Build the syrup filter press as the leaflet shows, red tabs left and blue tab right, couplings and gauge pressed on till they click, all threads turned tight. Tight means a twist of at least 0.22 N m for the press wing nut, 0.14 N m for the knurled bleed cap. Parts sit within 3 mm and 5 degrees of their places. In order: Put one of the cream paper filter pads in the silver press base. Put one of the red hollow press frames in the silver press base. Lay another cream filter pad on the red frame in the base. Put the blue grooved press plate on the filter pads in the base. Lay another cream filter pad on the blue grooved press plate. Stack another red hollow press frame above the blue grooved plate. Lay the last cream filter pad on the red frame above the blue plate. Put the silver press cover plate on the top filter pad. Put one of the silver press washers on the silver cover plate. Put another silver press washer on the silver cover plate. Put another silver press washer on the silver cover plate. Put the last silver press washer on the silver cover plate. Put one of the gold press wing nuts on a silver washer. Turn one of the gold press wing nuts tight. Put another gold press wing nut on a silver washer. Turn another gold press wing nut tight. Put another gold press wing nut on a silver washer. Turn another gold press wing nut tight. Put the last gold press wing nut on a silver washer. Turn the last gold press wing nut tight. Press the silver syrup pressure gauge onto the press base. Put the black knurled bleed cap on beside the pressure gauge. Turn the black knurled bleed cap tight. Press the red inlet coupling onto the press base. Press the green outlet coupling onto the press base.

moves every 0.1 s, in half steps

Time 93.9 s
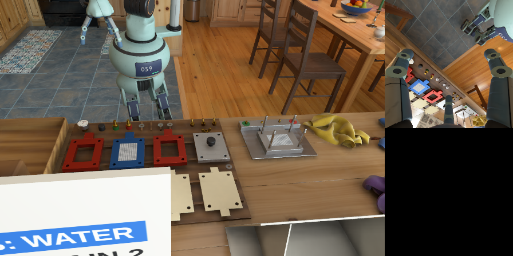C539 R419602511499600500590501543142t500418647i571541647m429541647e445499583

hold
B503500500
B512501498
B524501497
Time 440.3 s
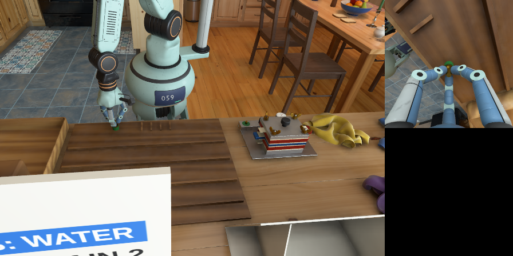C539 R432661456500600500420500440008t500488647i510506646m490506647e454517478

R500498500t500508497i491495496m507496496
R500482500i491494495m508495495
R504466501t500507497
R526460501m508496495
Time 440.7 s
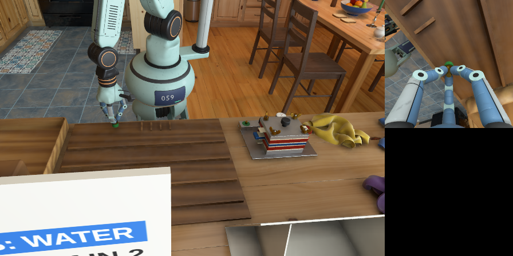C539 R433656456500600500420500441007t500489647i510506646m490506646e456514481

R552464503
R583470505
R607474505
R617476508
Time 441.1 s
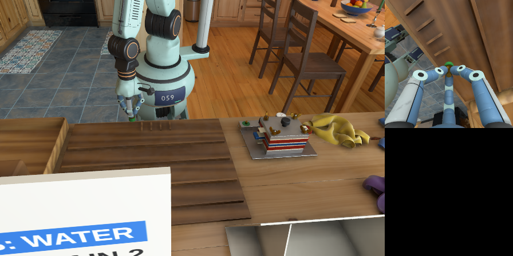C539 R453649457499600500420500440007t500489647i510506646m491506646e468508488

R620476507t500509496i489493494m509495495
R619476506t500510495i488493493m510494494
R620476507i487492493
R619476506500502497500i487492492m511494494
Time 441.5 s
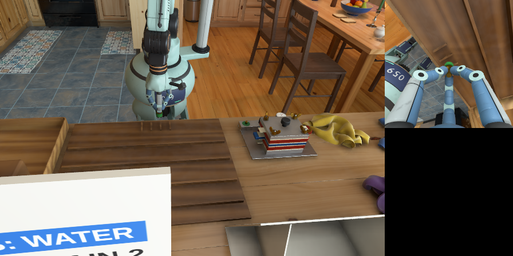C539 R479644458499600500420499441006t500489646i509506646m491506646e480504497

R621476506
R621476506
R621476506
R620476507
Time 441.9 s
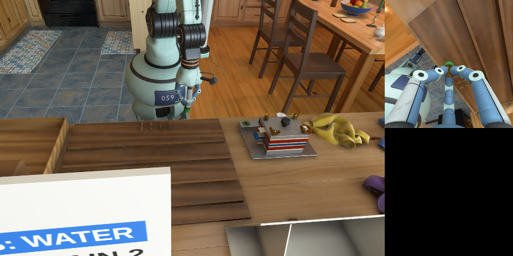C539 R505639460499600499419499441006t500489646i509506646m490506646e486503502

R620476507
R620476507
R621476506502502497500
R620476505
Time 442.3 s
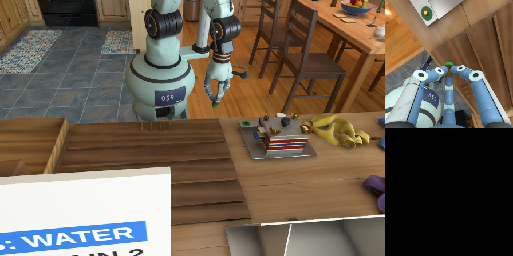C539 R531633461499600499419499442006t500489646i509506646m490506646e493503503

R620478505
R614478506501500498500
R604480506
R581486504
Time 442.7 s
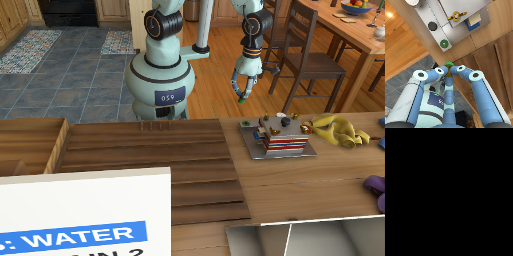C539 R554629462499600499419499442006t500489646i509506646m491506646e503507501

R559494503t500508495i489493493m508495495
R535514503t499507496i490494494m507496496
R517536500i491494495
R506552499
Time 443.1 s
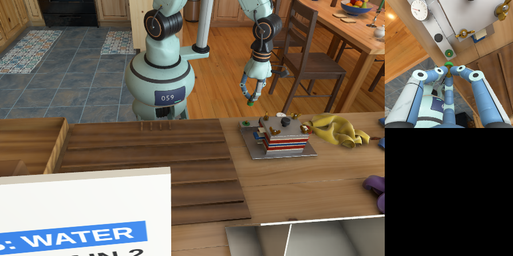C539 R561634463500600500419500442007t500489646i509506646m490506646e509510499

R501558498
R500560500
R500558500t499509496i489493493m509495495
R500550500i487493492m510495494
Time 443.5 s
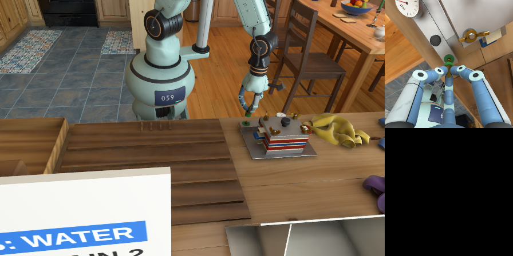C539 R561647463500600500419500442006t500489646i509506646m490506646e515515494

R500540500t499510495i487492492m511494494
R499522502t499508496i489493493m509495495
Rt499507497i491494495m507497497
Rt499507497
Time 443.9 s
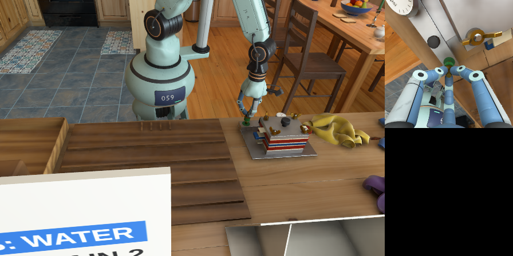C539 R561651463500600500419500442007t500489646i509506646m490506646e518518492

Rt499507497
R500502500t499507496m507496496
R500508497
R500514497
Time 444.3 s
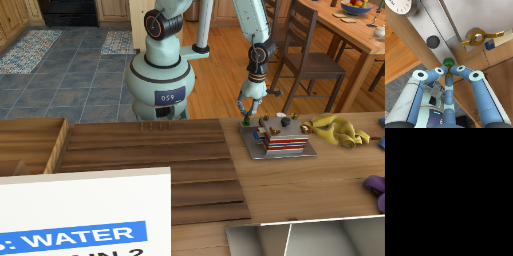C539 R561652463500600500419500442007t500489646i509506646m490506646e518518491

R498514499
R500512500
hold
R500504500t499507497i490494494m508496496
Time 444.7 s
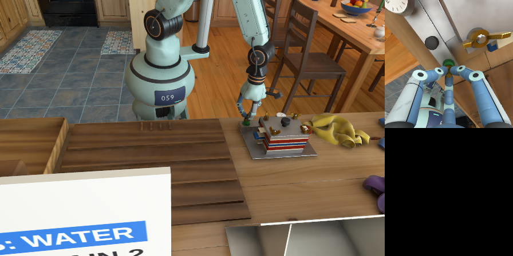C539 R561654462500600500419500442007t500489646i509506646m490506646e519520490

Rt499508496i488493493m509496495
Rt499509496i487492492m510495495
Rt499512494i485491490m513493493
R500508500t499516491i479487485m518490488
R500512500t499517491m519490488
R499518502t499516491i479487485
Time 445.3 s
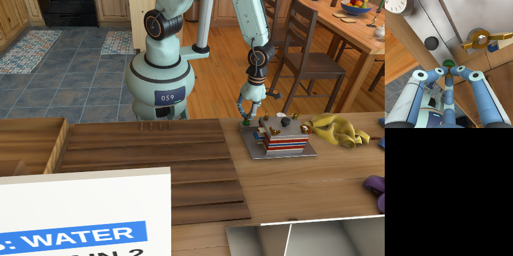C539 R561654462500600500419500442005t500490646i508506646m491506646e520520490

R499524502t499516491
R498530499t499516491m518489488
R498534499i480487486m519488486
hold
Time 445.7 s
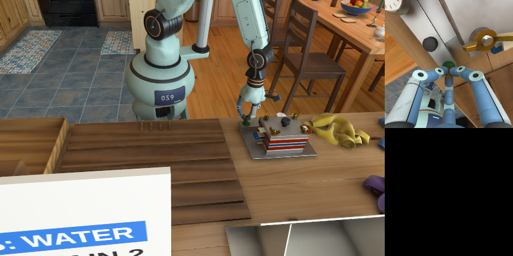C539 R561656462501600500419500442005t500490646i507506644m490506645e521521489

hold
hold
R500514500
R500504500
R500498500
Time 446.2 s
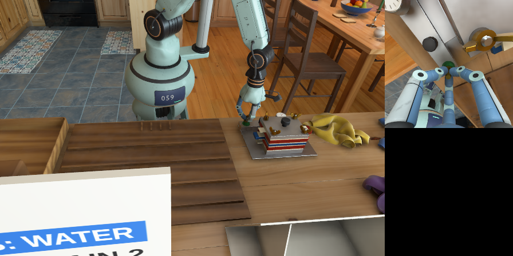C539 R561656462500600500419500442005t500489646i507506645m490506645e521521489

R500496500
hold
Rt500512494i487491492m514492492
Rt500514493i485490491m516491491
Rt500516492i483489489m518490489
R500498500t500512494i487491492m514492492
Ri487491491
Rt500513493i486490490m516491491
R500498500t500515492i484489489m518490489
Rt500517491i482488487m520489487
Rt500517490i481488486m520488486
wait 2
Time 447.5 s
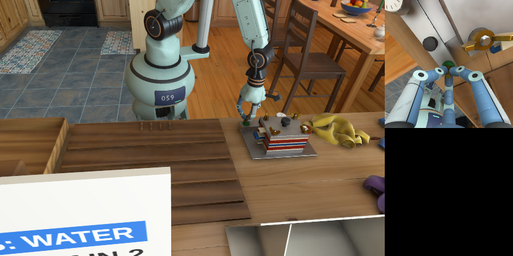C539 R561656462500600500419500442005t500489647i507505645m490506646e521521489

R499488502t500515491i483489488m518490488
R499480502t500514493i485490490m516491490
R499478502t500513493i486491490m515491490
R499482502t500512494i487491491m514492491
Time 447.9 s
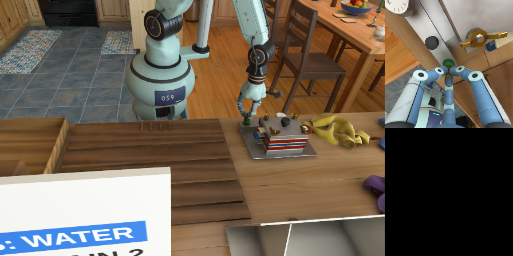C539 R561652462500600500419500442005t500489647i507505646m490506646e519519491

R499500502t500510495i489493493m511493493
R500510500t500508496i492495495m509495495
R500510500
Rt500508496
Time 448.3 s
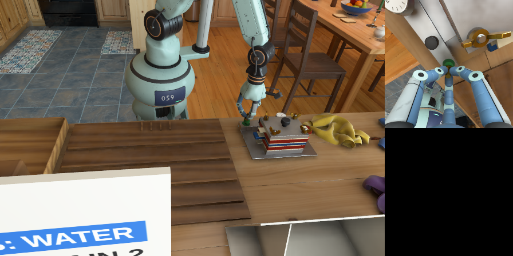C539 R561654462500600500419500442006t500488647i508506646m490506646e519519490

Rm509495495
hold
hold
Rt500507496
R500504500t500511495i488493493m512493493
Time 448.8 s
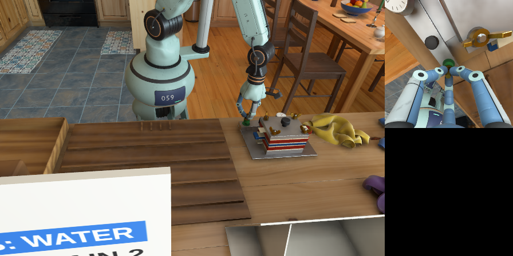C539 R561654463500600500419500442006t500488647i508506646m490506646e519519490

R500508500t500512493i486492491m514492491
R500514500t500513493i485491490m516491490
R500520500t500515492i483490489m518490489
R500528500t500516491i482489488m519489487
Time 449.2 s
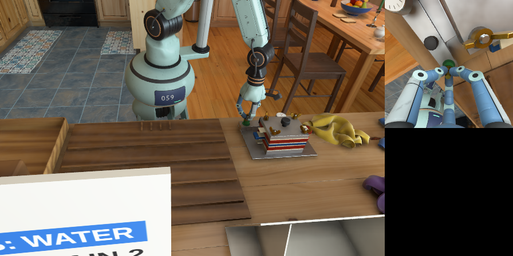C539 R561655463500600500419500442005t500489646i507505645m490506645e520520490

R500538500t500517490i481488487m520488486
R500538500m519488487
Ri482488488
R499534502
hold
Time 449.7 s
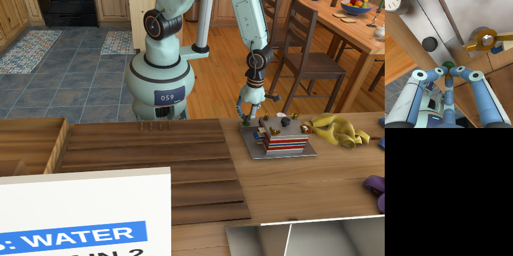C539 R561657462501600499419500442005t500489646i507505644m491506644e521521489

hold
R499518502
R500502500
R500496500
R500494500
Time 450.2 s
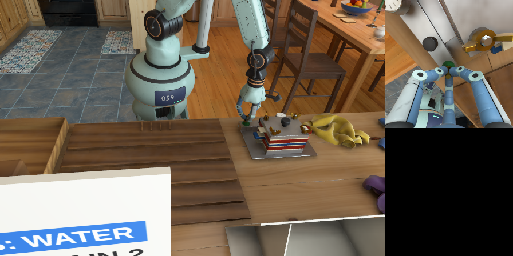C539 R561656462500600500419500442005t500489646i507505645m490506645e521521489

R500494500t500516492i483489489m518489489
Rt500517491i481488487m519489487
Rt500518490i481488486
Rm520488486
Rt500513493i485491490m515491490
Rt500505498i495497497m505497497
Rt500499500i501500500m499501500
Rt500497500i503501500m497502500
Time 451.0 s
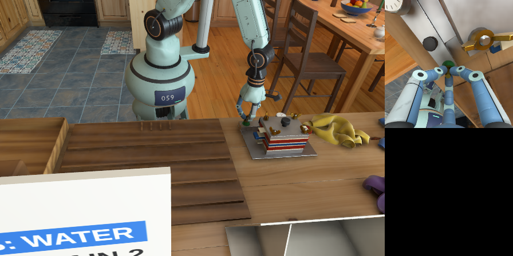C539 R561656462500600500419500442009t500487647i509506646m489507646e521521489

Rt500495500i504502500m496502500
Rt500483499i517509500m485508500
hold
Rt500489500m490506501
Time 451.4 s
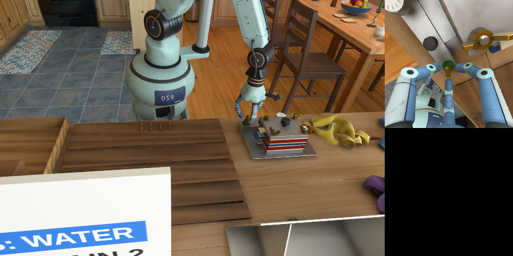C539 R561655462500600500419500442039t500472646i522513646m477514646e520521489

hold
hold
R499498502
R499478502
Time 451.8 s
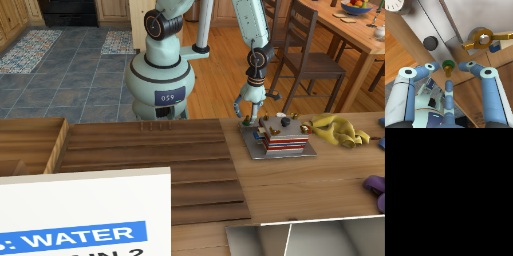C539 R561655462500600500419500442044t500470647i526515646m475515647e520520490

R500454500
R500432500
R500418500
R506412502502494501500
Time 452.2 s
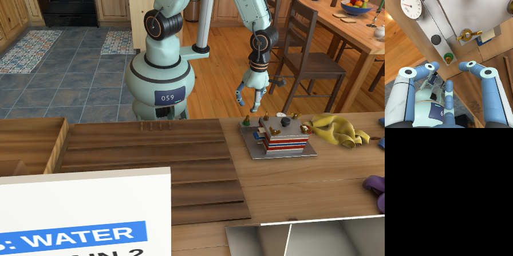C539 R561639462500600500419500441044t500470647i526515646m475515647e513513495

R515414506502482501500
R534424514500458500500
R552440520500436500500
R561452524502424501500
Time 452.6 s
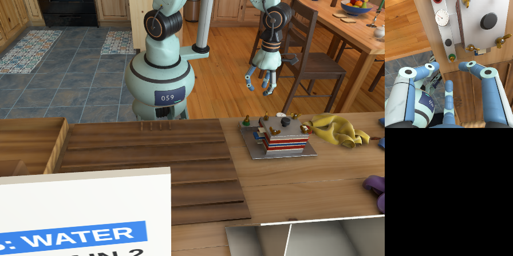C539 R569623466500600500445500416044t500470647i526515646m475515647e509509501

R566460525500420500500
R563466525500422500500
R555470522500430500500
R543478516501448498500
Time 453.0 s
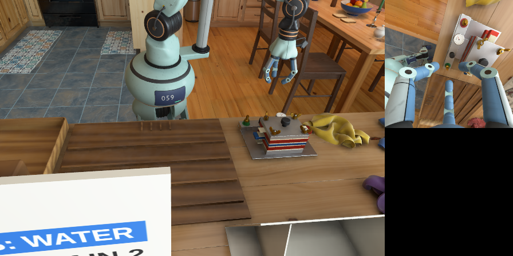C539 R582616471500600499497499400044t500470647i526515646m475515647e513510503

R529484511501464498500
R514492505500480500500
R503498502
hold
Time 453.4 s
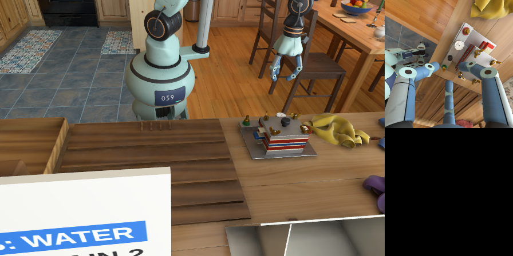C539 R585614472500600500510500400044t500470647i526515646m475515647e515511504

hold
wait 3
R500502500
hold
hold
